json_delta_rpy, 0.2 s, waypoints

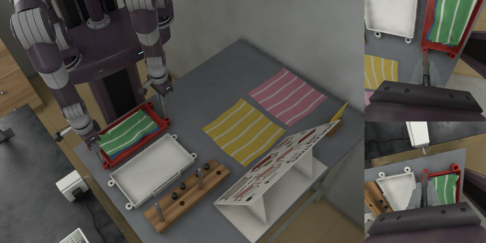R 279 -240 155, 0 0 -100, -99 -12 0, 15. L 237 77 157, 0 0 -100, -99 -14 0, 15. Base. Camera 1022 -249 1122, -54 27 -80, 54 84 -8

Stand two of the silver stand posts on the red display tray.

{"right": {"position": {"x": -0.1, "y": 2.2, "z": -6.8}, "grip": 0.00}, "left": {"position": {"x": 0.0, "y": 1.7, "z": -9.2}, "grip": 0.00}, "base": {"forward": 0.0, "left": -0.1, "turn_left": 0.0}}
